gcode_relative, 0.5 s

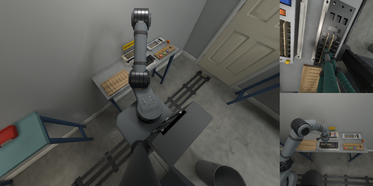R 507 -322 69, 0 1 -100, -50 -86 -1, 7. Base. Camera -14 130 799, 32 -27 -91, -64 -77 0

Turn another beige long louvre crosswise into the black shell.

G91 G1 X-0.2 Y0.2 Z-7.9 A-0.3 B-0.3 C0.0 S22.6
